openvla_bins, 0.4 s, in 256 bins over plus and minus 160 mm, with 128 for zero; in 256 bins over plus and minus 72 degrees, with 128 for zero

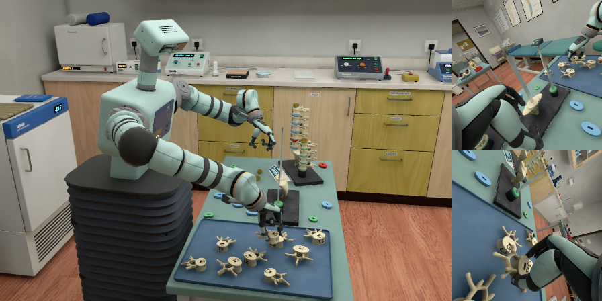R 135 238 1189, 16 97 16, 80 -22 56, 20, tips 13 17 105, 13 61 105, 5 38 53. L 128 1 1515, -18 98 4, -86 -17 48, 25, tips 13 -13 91, 14 -65 91, 5 -37 62. Base. Camera 724, -1 -93 -36

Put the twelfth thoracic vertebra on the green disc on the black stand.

109 121 165 127 72 106 15 128 128 128 128 128 128 128 128 128 111 129 211 128 135 131 80 128 128 128 128 128 128 128 128 128 128 128 128
